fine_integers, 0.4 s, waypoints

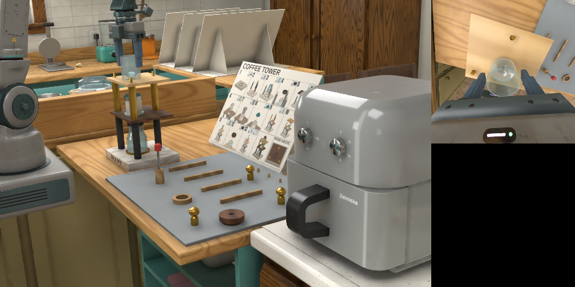R 444 151 1199, 1 0 -100, 37 -93 1, 70. Base. Camera -154 -1482 1422, 46 85 -27, 87 -48 -5
44376,15126,119882,30791,5961,139,7011,0,0,0

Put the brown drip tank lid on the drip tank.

44283,15120,121360,30797,5956,156,7008,1,10,-2
